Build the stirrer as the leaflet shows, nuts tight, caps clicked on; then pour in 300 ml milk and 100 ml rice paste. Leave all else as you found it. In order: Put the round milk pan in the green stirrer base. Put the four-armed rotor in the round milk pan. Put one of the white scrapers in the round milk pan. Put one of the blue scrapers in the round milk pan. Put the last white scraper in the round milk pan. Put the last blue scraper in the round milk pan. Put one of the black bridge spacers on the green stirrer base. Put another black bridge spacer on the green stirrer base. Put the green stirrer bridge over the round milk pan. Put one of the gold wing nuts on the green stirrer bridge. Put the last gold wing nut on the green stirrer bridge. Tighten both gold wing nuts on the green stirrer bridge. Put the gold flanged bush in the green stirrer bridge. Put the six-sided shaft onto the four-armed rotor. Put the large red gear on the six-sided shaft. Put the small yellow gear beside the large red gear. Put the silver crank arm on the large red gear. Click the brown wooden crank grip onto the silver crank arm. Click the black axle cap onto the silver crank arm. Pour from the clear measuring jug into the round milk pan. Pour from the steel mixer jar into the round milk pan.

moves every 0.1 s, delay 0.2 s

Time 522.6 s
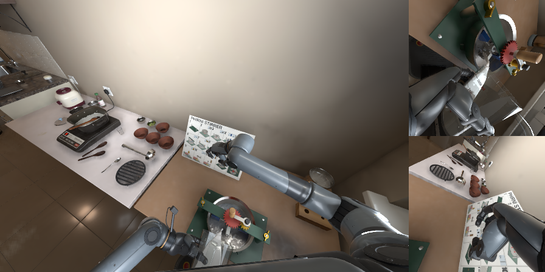C545 R515650353500600500430500572015t517525607i526569609m506544575r487540567e598603275 L503657258586490450479404483096t517515621i530387619m506390624r482394622e402609209 E496546

Li501515505r499508502
Li501515505r499508502
Li501515505r498508502
Li501515504r498508502
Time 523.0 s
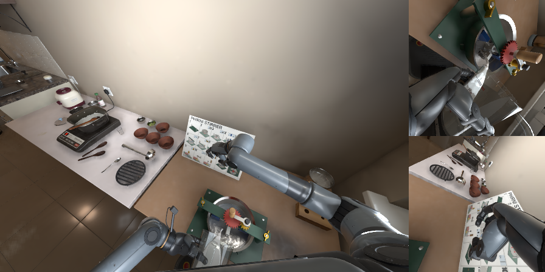C545 R515650353500600500430500572015t517525607i526569609m506544575r487540567e598603275 L503657258586490450479404483096t517515621i530387619m506390624r482394622e402609209 E496546

Li501515504r498508502
Li501515504r498508502
Li501515505r498508502
Li501515505r498508502
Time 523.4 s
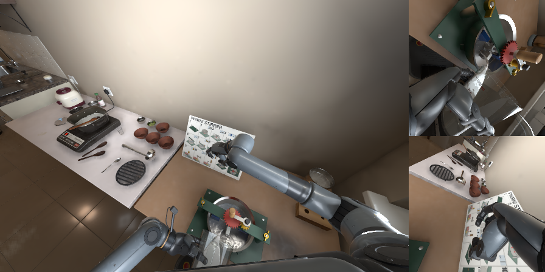C545 R515650353500600500430500572015t517525607i526569609m506544575r487540567e598603275 L503657258586490450479404483096t517515621i530387619m506390624r482395622e402609209 E496546

Li501515505r498508502
Li501515505r498508502
Li501515504r498508502
Li501515504r498508502
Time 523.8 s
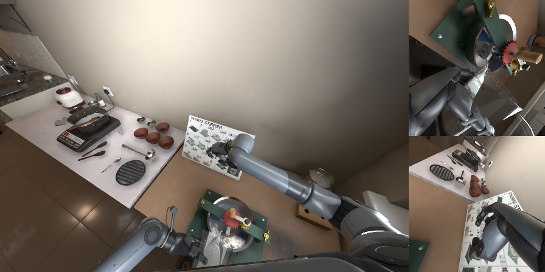C545 R515650353500600500430500572015t517525607i526569609m506544575r487540567e598603275 L503657258586490450479404483096t517515621i530387619m506390624r482394622e402609209 E496546

Li501515504r498508502
Lt499479504i501515505r498508501
Li501515505r498508501
Li501515505r498508502
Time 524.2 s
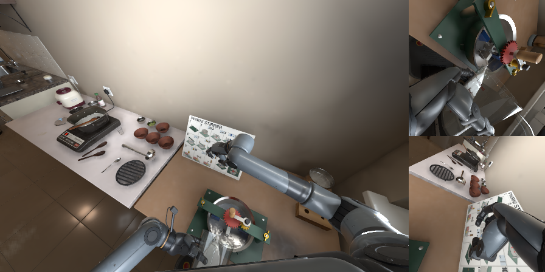C545 R515650353500600500430500572015t517525607i526569609m506544575r487540567e598603275 L503657258586490450479404483096t517515621i530387619m506390624r482395622e402609209 E496546

Li501515505r498508502
Li501515504r498508502
L500500499i501515504r498508502
L500501499502500499500i501515504r498508502
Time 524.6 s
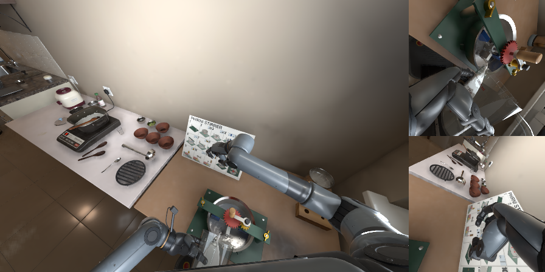C545 R515650353500600500430500572015t517525607i526569609m506544575r487540567e598603275 L503657258586490450479404483096t517515621i530387619m506390624r482394622e402609209 E496546

L499503498506500497500i501515505r498508502
L498505497510500495500i501515505r498508502
L498505496513500493500i501515505r498508502
L498504496516500492500i501515505r498508502
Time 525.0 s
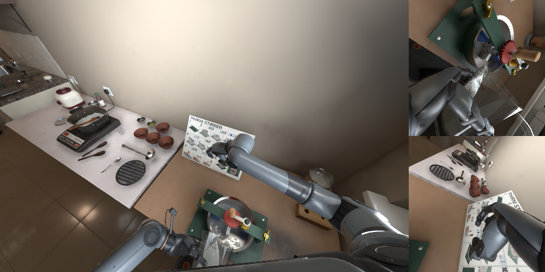C545 R515650353500600500430500572015t517525607i526569609m506544575r487540567e598603275 L502659257585491448475407475096t517515621i530387619m506390624r482394622e402608207 E496546

L498502497517500492500i501515505r498508502
L498500498517500492500i501515504r498508502
L499497499516499492500i501515504r498508502
L500494499516499492500i501515504r498508502
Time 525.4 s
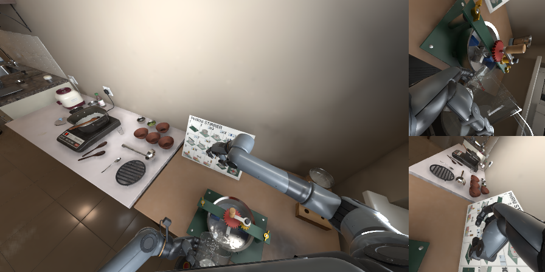C545 R515650353500600500430500572015t517525607i526569609m506544575r487540567e598603275 L501660256584494446464420453096t516515621i530387619m506390624r482394622e402606203 E496546

L500493500516500492500t501480504i501515505r498508502
L500493502517500492500i501515505r498508502
L501494503517500491500i501515505r498508502
L502495503516500491500i501515505r498508502
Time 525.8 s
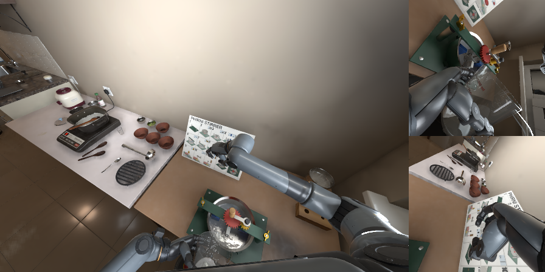C545 R515650353500600500430500572015t517525607i526569609m506544575r487540567e598603275 L501658256584497445456436437096t516515621i530387619m506390624r482394622e402605200 E496546

L503494504516500492500i501515504m499515502r498508502
L503494505516500492500i501515504m499515502r498508502
L503494506517500492500i501515504m499515502r498508502
L503493506517500491500i501515505r498508502
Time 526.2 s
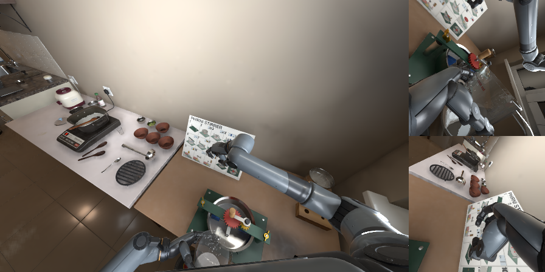C545 R515650353500600500430500572015t517525607i526569609m506544575r487540567e598603275 L503655258583500445449464422096t517515621i530387619m506390624r482394622e406607198 E496546

L503492507515500492500i501515505r498508501
L503493506514500493500i501515505r498508501
L503494506511500494500i501515504m499515502r498508502
L502496504507500496500i501515504m499515502r498507502
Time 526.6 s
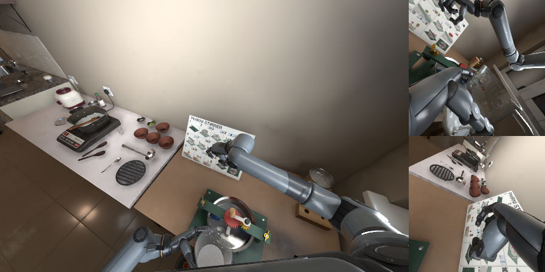C545 R515650353500600500430500572015t517525607i526569609m506544575r487540567e598603275 L504653260584503445446486417096t517515621i530387619m506390624r482395622e409609198 E496546

Li501515504m499515502r498507502
Li501515505r498508502
L500499500500500500500i501515505r498508502
Li501515505r498508502
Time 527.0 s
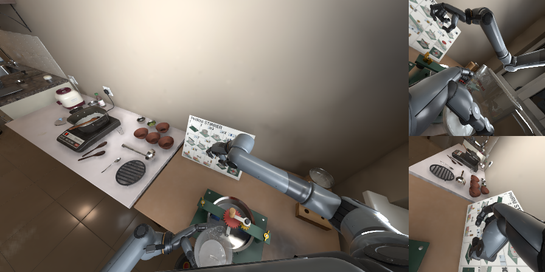C545 R515650353500600500430500572015t517525607i526569609m506544575r487540567e598603275 L504652262584504446446497416096t517515621i530387619m506390624r482395622e412611198 E496546

Li501515504m499515502r498507502
Li501515504m499515502r498507502
Li501515504m499515502r498508502
Li501515505r498508501
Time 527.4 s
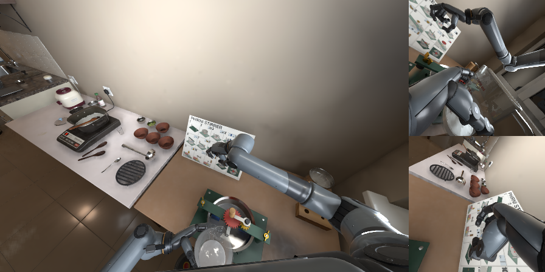C545 R515650353500600500430500572015t517525607i526569609m506544575r487540567e598603275 L504651262584504446446497416096t517515621i530387619m506390624r482395622e412611198 E496546

Li501515505r498507501
Li501515505r498507501
Li502515504m499515502r498507502
Li502515504m499515502r498507502
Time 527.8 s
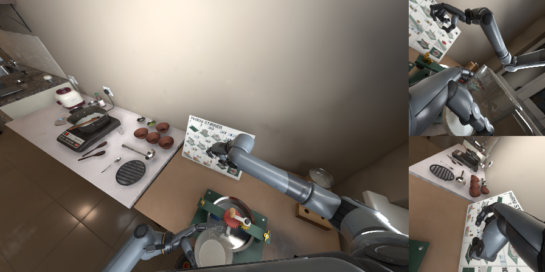C545 R515650353500600500430500572015t517525607i526569609m506544575r487540567e598603275 L504651262584504446446497416096t517515621i530387619m506390624r482395622e412611198 E496546

Li502515504m499515502r498507502
Li502514505r498507502
L498499500500499500500i502515505r498507502
L492496502500496500500i502515505r498507502
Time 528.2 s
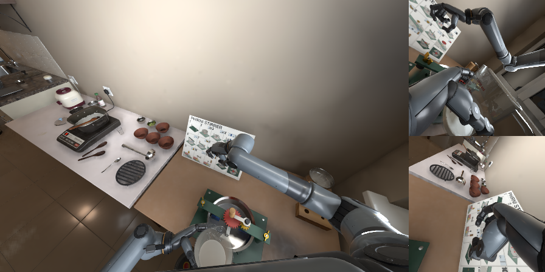C545 R515650353500600500430500572015t517525607i526569609m506544575r487540567e598603275 L504651262584504446446497416096t517515621i530387619m506390624r482395622e412611198 E496546

L483493505500492500500i502515504m499515502r498508501
L472497511500487500500i502515504m499515502r498508501
L465501518500483499500i502515504m499515502r498507501
L464505523500482499500i502514504m499515502r498507502
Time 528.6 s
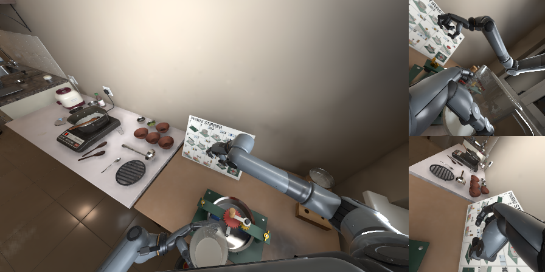C545 R515650353500600500430500572015t517525607i526569609m506544575r487540567e597603275 L497650265590505456456497410096t517515621i530387619m506390624r482395622e411607193 E496546

L466508526500482500500i502514504m499515502r498507502
L468510529500481500500i502514505r498507502
L470510530500481500500i502515505r498507502
L471510530500482500500i502515505r498507502
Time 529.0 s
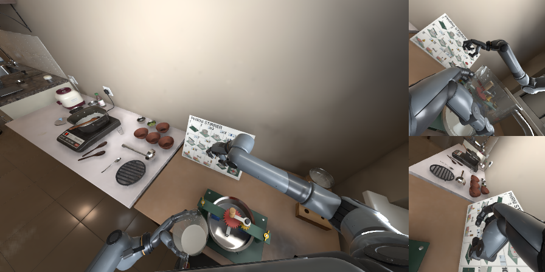C545 R515650353500600500430500572015t517525607i526569609m506544575r487540567e598603275 L483653277598505482482498402096t517515621i530387619m506390624r482395622e416606188 E496546

L472511532500482499500i502515504m499515502r498507502
L473511533500481499500i502515504m499515502r498507501
L475511534500481500500i502515504m499515502r498507501
L477511534500481500500i502514504m499515502r498507501
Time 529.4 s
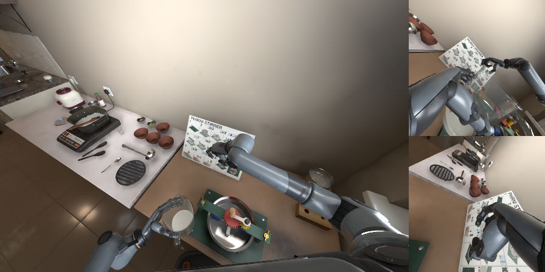C545 R515650353500600500430500572015t517525607i526569609m506544575r487540567e598603275 L470658291599504510510498401096t517515621i530387619m506390624r482395622e423609189 E496546

L478511534500481500500i502514504m499515502r498507502
L478512534499481500500i502514505r498507502
L479512535499481500500i502515505r498507502e515512516
L480513535500481500500i502515505r498507502e510512519
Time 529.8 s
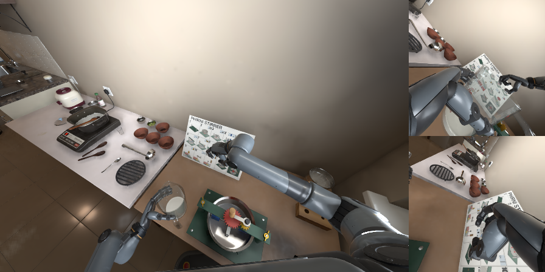C545 R515650353500600500430500572015t517525607i526569609m506544575r487540567e598603275 L461662305594504534534498406096t517515621i530387619m506390624r482395622e430613191 E496546

L481515536500482500500i502515504m499515502r498507502e514513522
L483518535500482500500i502515504m499515502r498507501e524514525
L485519532500482500500i502515504m499515502r498507501e530513527
L490518523500485500500i502514504m499515502r498507501e527510523
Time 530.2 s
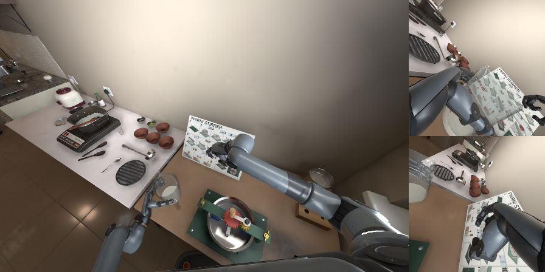C545 R515650353500600500430500572015t517525607i526569609m506544575r487540567e598603275 L451670323580504560561498420096t517515621i530387619m506390624r482395622e439621203 E496546

L495516515499489501500i502514504m499515502r498507502e517506517
L498509507t500479504i502514505r498507502
L500502502500498500500i502515505r498507502
Li502515505r498507502
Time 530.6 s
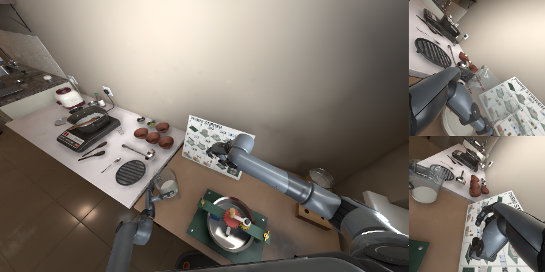C545 R515651353500600500430500572015t517525607i526569609m506544575r487540567e597603275 L447677330569505572573498431096t517515621i530387619m506390624r482395622e446624210 E496546

Li502515504m499515502r498507502
Li502515504m499515502r498507501
Li502515504m499515502r498507501
Li502515504m499515502r498507501
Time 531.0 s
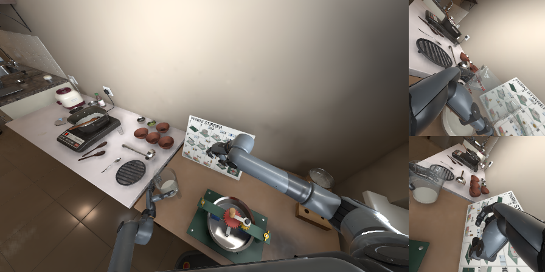C545 R515650353500600500430500572015t517525607i526569609m506544575r487540567e598603275 L448677331568504573573498432096t517515621i530387619m506390624r482395622e447624210 E496546

Li502514504m499515502r498507502
L500500499i502514505r498507502
L500504500i502514505r498507502
L500509500i502515505r498507502
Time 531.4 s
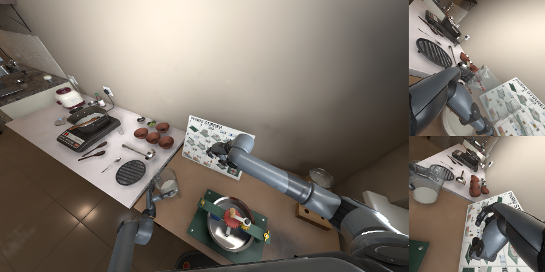C545 R515650353500600500430500572015t517525607i526569609m506544575r487540567e598603275 L448677331568505573573498432096t517515621i530387619m506390624r482395622e447624210 E496546

L500512500i502515504m499515502r498507502e498503508
L499511500i502515504m499515502r498507502e495502508
L499508500i502515504m499515502r498507501e494501506
L500504500i502515504m499515502r498507501e495501503
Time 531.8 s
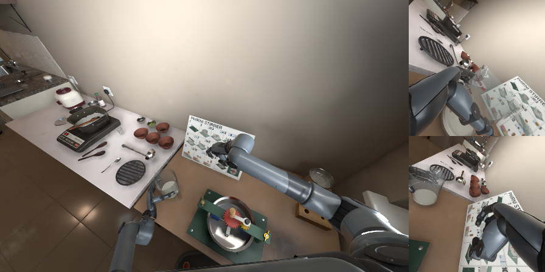C545 R515650353500600500430500572015t517525607i526569609m506544575r487540567e598603275 L448681331568504573573498432096t517515621i530387619m506390624r482395622e446624213 E496546

Li502514504m499515502r498507501
L500502499i502514504m499515502r498507502
Lt499479504i502514505r498507502
Li502514504m499515502r498507502
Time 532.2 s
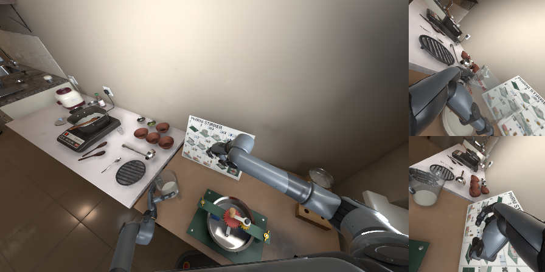C545 R515650353500600500430500572015t517525607i526569609m506544575r487540567e597603275 L448682331568504573573498432096t517515621i530387619m506390624r482395622e445625214 E496546

Li502514504m499515502r498507502
L499501499i503514504m499515502r498507502
Li503514504m499515502r498507502
Li503514504m499515502r498507501
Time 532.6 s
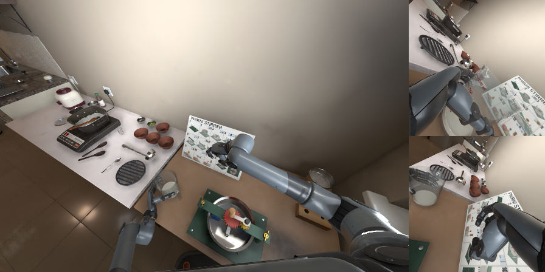C545 R515650353500600500430500572015t517525607i526569609m506544575r487540567e597603275 L448682331568504573573499432096t517515621i530387619m506390624r482395622e445625214 E496546

Lt499486503i502510503m499510502r498505501
Lt500496501i501503501m500503501r499501500
Lt500501500i500499500m500499500r500499500
Lt500502499i500499499m500499499r500499500
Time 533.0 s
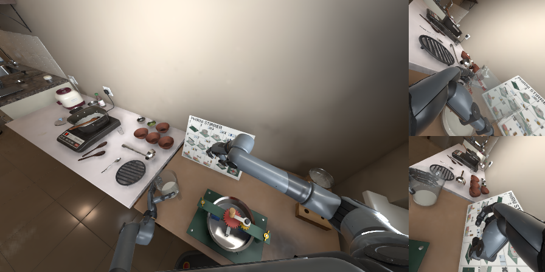C545 R515650353500600500430500572015t517525607i526569609m506544575r487540567e597603275 L448682331568504573573499432096t517515621i530387619m506390624r482394622e445625214 E496546

Lt500502499i500498499m500498499r500498499
Lt500502498i500497498m500498498r500498499
Lt500508496i501493495m500492494r499493495
hold
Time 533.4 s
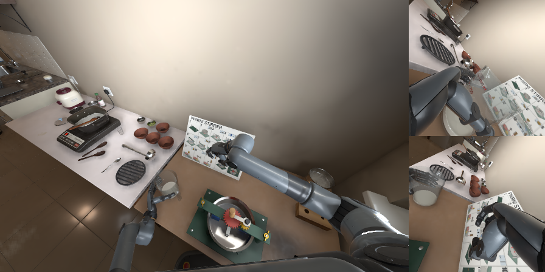C545 R515650353500600500430500572015t517525607i526569609m506544575r487540567e598603275 L448683331568504573573498432096t517518619i530385618m506387623r482392621e445625214 E496546

Li500497498r499493495
Li500500501r499494496
L499499499i500503503
L496499496i500502502
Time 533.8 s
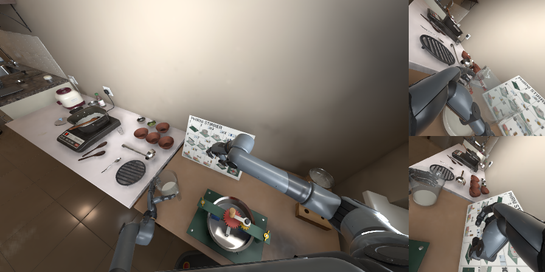C545 R515650353500600500430500572015t517525607i526569609m506544575r487540567e598603275 L448682331568504573573498432096t517525616i531379614m506380617r481384615e445625214 E496546

L492498491
L486497485r500499500
L481496480
L478495477
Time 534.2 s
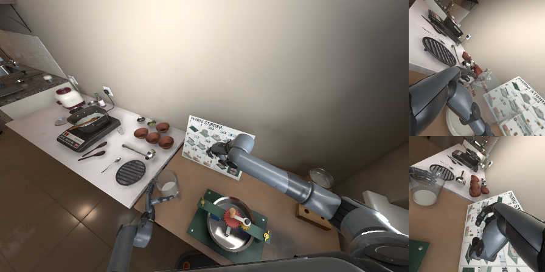C545 R515651353500600500430500572015t517525607i526569609m506544575r487540567e598603275 L444682327568505573573498432096t517526616i530381616m506380617r481381614e444624211 E496546

L479494477
L483495482
L488496488
L494497494
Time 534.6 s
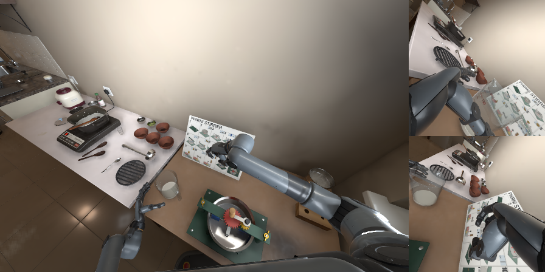C545 R515650353500600500430500572015t517525607i526569609m506544575r487540567e598603275 L436680318568505573573498432096t517526616i530381616m506380617r481381614e441622205 E496546

hold
hold
hold
hold
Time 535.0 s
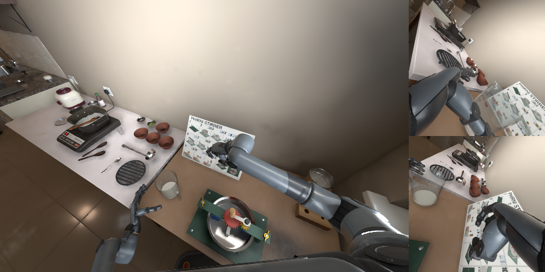C545 R515650353500600500430500572015t517525607i526569609m506544575r487540567e598603275 L434679316568505573573498432096t517526616i530381616m506380617r481381614e440621202 E496546

hold
hold
Rt500499502i500502502m500500501
Rt500488510i501515506m500504512r500500506
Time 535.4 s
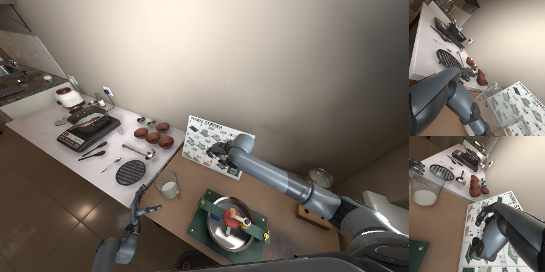C545 R515650353500600500430500572015t517525607i526569609m506544575r487540567e598603275 L434679316568504573573498432096t517526616i530381616m506380617r481381614e440621202 E496546

Rt499469514i503532507m500528534r500509528
Rt499451505i505550499m500565537r497548547
Rt501451490i504540495m500579519r494575535
Rt501469486i503526491m500557500r493575510
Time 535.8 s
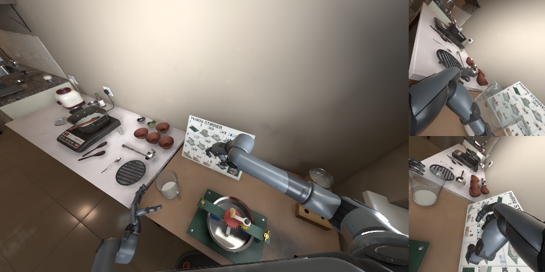C545 R515650353500600500430500572073t516496622i529601617m506569610r487550597e598603275 L434679316568504573573498432096t517526616i530381616m506380617r481381614e440621202 E496546

Rt501486489i501513493m500526493
Rt500495495m500511495
Rt500498498m500506497r499510495
R502500500501501501500r499507496
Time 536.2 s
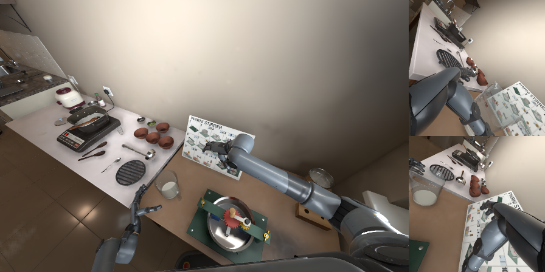C545 R515650353500600500430500572096t517464608i532628608m506626610r480623608e598603275 L434679316568504573573498432096t517526616i530381616m506380617r481381614e440621202 E496546

R504501499502503503500
R510502498504506505500
R517504497507510508500
R525504495509512509500
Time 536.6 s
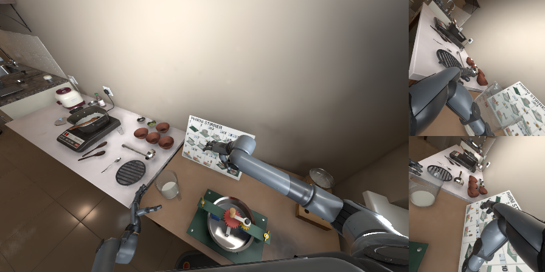C545 R516651353497600502433496574096t517463607i532630606m506631608r480630604e598603273 L434679316568504573573498432096t517526616i530381616m506380617r481381614e440621202 E496546

R531503493510513509500
R534503492510513508500t500505503i499494505m500494505r501495505
R534503490511513508500t500508508i499488510m500489510r501489509
R533503488510513509500t500511509i499487510m500488510r501488510
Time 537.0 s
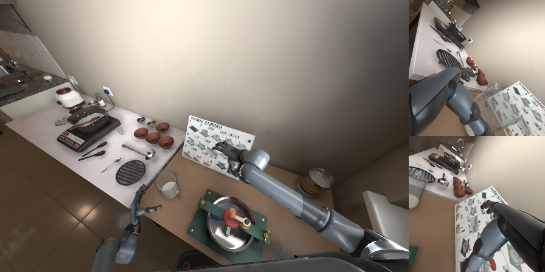C545 R527652352486598517448478583096t517463607i532630606m506631608r480631604e602607257 L434679316568504573573498432096t517526616i530381616m506380617r481381614e440621202 E496546

R531502486509513510500i500497502m500498501r501492506
R529502486509513511500t500507504i500496502m500497500r500496503
R528502486508513512500t500502501m500497502
R528503486506513513500r500499501
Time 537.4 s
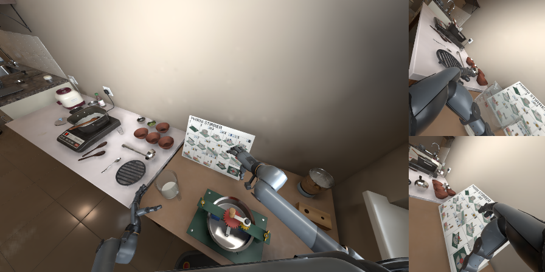C545 R542652346476590536472458586096t517475616i531619615m506622615r481618614e598611228 L434679316568504573573498432096t517526616i530381616m506380617r481381614e440621202 E496546

R528503487505513513500i500499501
R530504486505514512500
R532505484505514512500t500501500
R534505483505514512500i500498501m500498500
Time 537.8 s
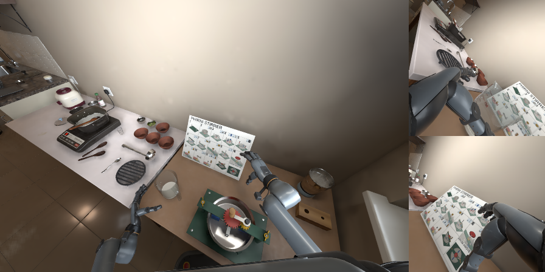C545 R554653341467581549498448585096t517476617i530617617m506617619r481617615e587613211 L434679316568504573573498432096t517526616i530381616m506380617r481381614e440621202 E496546

R536506482504514511500t500507503i500494503m500497501
R537506481504515511500t500501500i500500501m500501500
R538507479504515511500t500499499i500502499m500501499
R540508477504515511500m500502499
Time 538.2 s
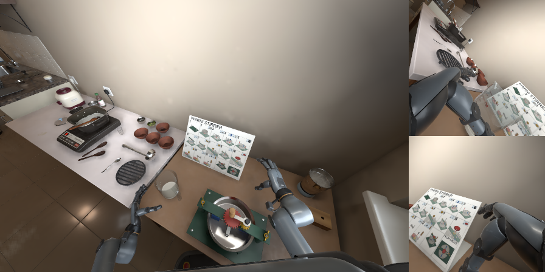C545 R567655334465573559521444580096t517479618i530613619m506615619r481617615e579612202 L434679316568504573573498432096t517526616i530381616m506380617r481381614e440621202 E496546

R541508475504515510500t500498499i500501499
R542509474504516510500
R543510473504516510500
R544511472504515510500
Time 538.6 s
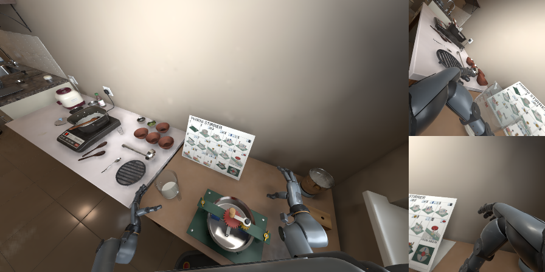C545 R587658323470562573551446567096t517477617i530616617m506617618r481617615e568609194 L434679316568504573573498432096t517526616i530381616m506380617r481381614e440621202 E496546

R544512472504515510500
R544514473504515511500
R543516474504515512500
R543517478504514512500
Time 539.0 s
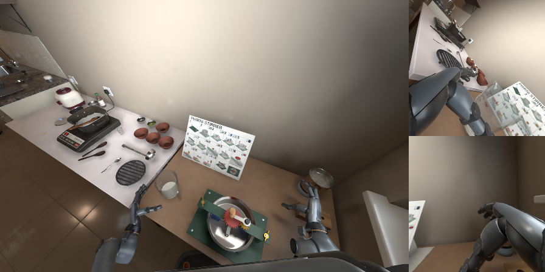C545 R607663311479553582572452550096t517477617i530616617m506618618r481617615e565608191 L434679316568504573573498432096t517526616i530381616m506380617r481381614e440621202 E496546

R543518484504513512500
R542519491504512513500
R542520498504512514500
R541519506504511515500
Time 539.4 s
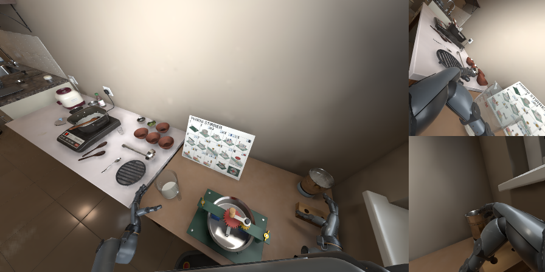C545 R624669304485545588587463533096t517477617i530616617m506618618r481617615e566610194 L434679316568504573573498432096t517526616i530381616m506380617r481381614e440621202 E496546

R540518513504510516500
R539516520504509516500
R538513525505509515500
R533509524504508513500
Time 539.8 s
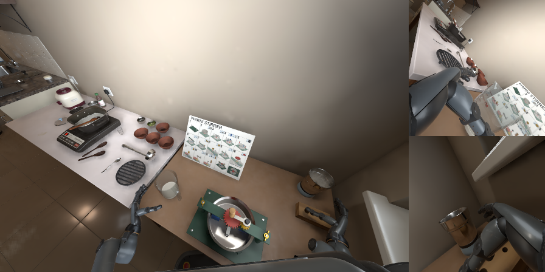C545 R644678309490535593598486516096t517477617i530616617m506618618r481617615e576616207 L434679316568504573573498432096t517526616i530381616m506380617r481381614e440621202 E496546

R523506519502505509500
R513503512501503505500
hold
hold
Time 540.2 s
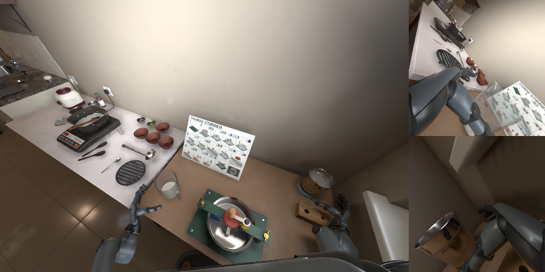C545 R655680317493529595600500507096t517477617i530616617m506618618r481617615e581618218 L434679316568505573573498432096t517526616i530381616m506380617r481381614e440621202 E496546

hold
hold
R500500501
hold
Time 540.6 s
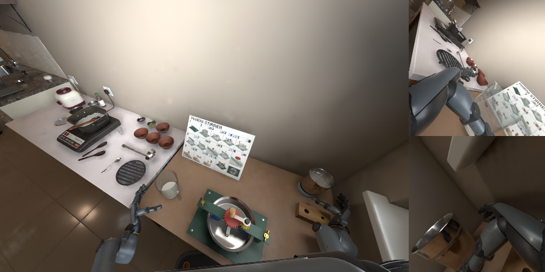C545 R655680317494529595600500506096t517477617i530616617m506618618r481617615e581618218 L434679316568504573573498432096t517526616i530381616m506380617r481381614e440621202 E496546

hold
hold
R497501503
R493503508
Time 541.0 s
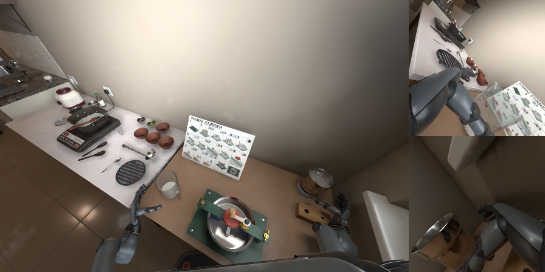C545 R655680317494529595600500507096t517477617i530616617m506618618r481617615e581618218 L434679316568504573573498432096t517526616i530381616m506380617r481381614e440621202 E496546

R490504516
R489505521500500501500
R492505525
R496504526
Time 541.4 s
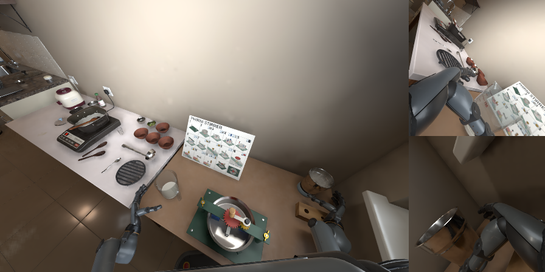C545 R651682323493529595600500507096t517477617i530616617m506618618r481617615e578621223 L434679316568504573573498432096t517526616i530381616m506380617r481381614e440621202 E496546

R497504526
R498503524
R499502518
R499501511
